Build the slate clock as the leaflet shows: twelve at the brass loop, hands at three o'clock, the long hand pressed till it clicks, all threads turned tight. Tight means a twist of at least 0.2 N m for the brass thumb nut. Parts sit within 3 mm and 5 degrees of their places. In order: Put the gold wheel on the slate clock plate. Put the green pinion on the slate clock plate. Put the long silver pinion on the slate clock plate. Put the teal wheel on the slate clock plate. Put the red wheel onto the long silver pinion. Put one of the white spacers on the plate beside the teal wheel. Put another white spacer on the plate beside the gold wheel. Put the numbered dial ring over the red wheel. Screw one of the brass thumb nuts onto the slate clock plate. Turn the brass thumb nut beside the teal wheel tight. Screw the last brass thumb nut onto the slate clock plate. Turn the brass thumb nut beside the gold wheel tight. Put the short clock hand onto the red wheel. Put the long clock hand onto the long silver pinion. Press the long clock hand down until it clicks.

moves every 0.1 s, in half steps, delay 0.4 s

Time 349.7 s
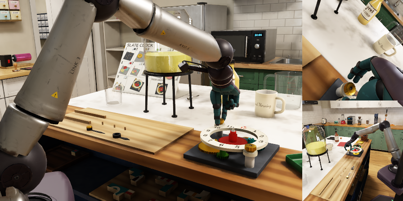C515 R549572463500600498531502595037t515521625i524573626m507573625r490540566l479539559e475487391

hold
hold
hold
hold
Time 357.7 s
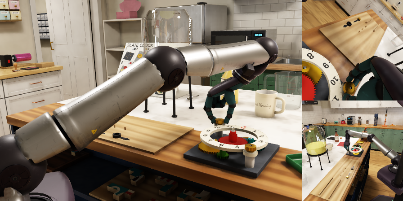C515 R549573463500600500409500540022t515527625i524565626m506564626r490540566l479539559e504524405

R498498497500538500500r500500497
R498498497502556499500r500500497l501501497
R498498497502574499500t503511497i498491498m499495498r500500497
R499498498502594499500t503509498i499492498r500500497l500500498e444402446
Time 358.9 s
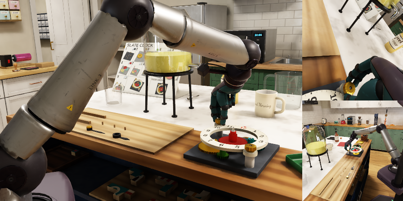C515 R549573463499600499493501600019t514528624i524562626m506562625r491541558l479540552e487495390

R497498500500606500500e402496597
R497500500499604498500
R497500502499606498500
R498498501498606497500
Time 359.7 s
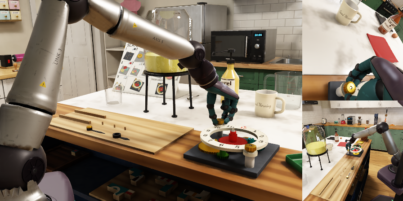C515 R549573462498600501595501530019t513529624i524562625m506562625r490542556l478542551e454486410

R497496500497532500500t508515496m500495498
hold
hold
hold
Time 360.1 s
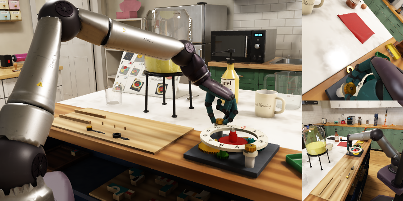C515 R549573463500600501598500480019t512528624i524561625m506563625r490543556l478542551e444496427

Rt508513497i498494498
R499494498500494500500t503506499i499497499m500497499
R499492498499476498500t500499500i500501500m500501500
R498492497499454498500t500497500i500502500m500502500
R499494496500424497500t500496500i500504500m500505500
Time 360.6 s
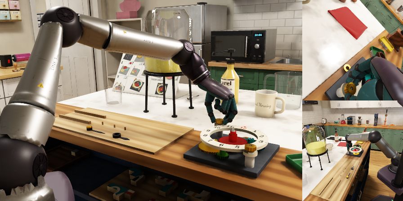C515 R549573463500600500596500471019t513529624i524561625m506563625r490543556l478542551e443500431

R499498496502400496500t501492500i500511500m500509500r500499502l500499501
R499498496502392496500t501495500i500509500m500507500r500498506l501498505
R498496497503398493500t502497500r500499505l500499504
R496494498504406495500r500498504l501498504
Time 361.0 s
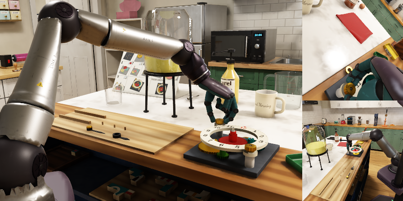C515 R549572463500600499599500487023t513526624i524563625m506565626r490543556l478542551e444497428

R497492500504414495500t501500500r500499505l501499504
R499492498505424497500l501499504e570496416
R499492498505448497500r500501503e548502446
hold
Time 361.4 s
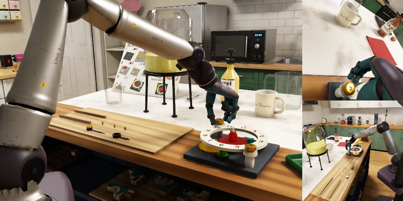C515 R549573462502600501589498546037t514521624i524572625m507573626r490541561l478540555e454486409

Rr500500501
hold
hold
R499502498t500504500i500495500m500495500
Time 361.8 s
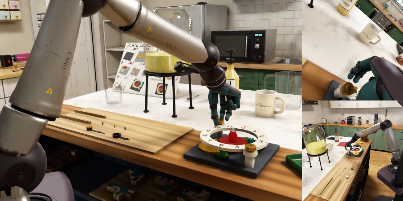C515 R549572462504600503564495577037t515520624i524572625m507573626r490540565l479539559e465484394

R500504497m500494500
R500506497t500504500i500495500m500494500
Rt500504500i500495500m500494500
R498502497i500495500m500494500
Rt500504500i500495500m500494500
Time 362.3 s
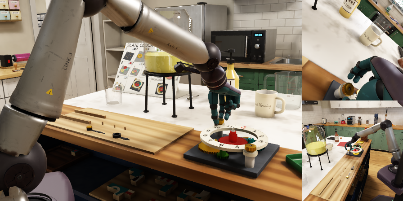C515 R549572462503600504562495578036t515521624i524571625m507572626r490540566l479539559e466484393

Rt500499500i500495500m500494500
Rt501500500i499499500m500499500
Rt501513497i498494498m499494497r500500499l500500499
Rt503527491i498488495m499489493r500500497l500500498
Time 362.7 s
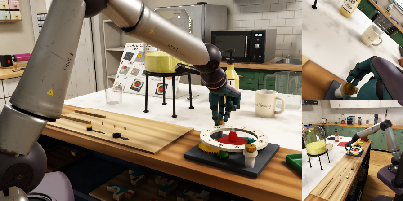C515 R549573462503600504562495578024t515525624i524564625m507564626r490540566l479539559e467484393

Rt504535486i497483493m499484491l501500497
Rr500500497
Ri497483494m499484493r500500497l501501497
Rr500500497
Rr500500497l500500498
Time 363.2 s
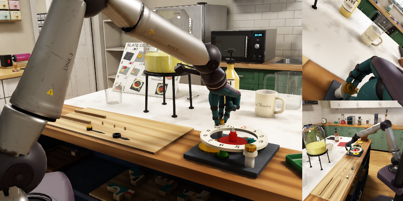C515 R549573462503600504562495578019t515528624i524562625m506560625r490540565l479539558e467484393

Rm500484492r500501497l500500498
hold
hold
R499500498500512500500t504533486i497483493r500501498l500501499
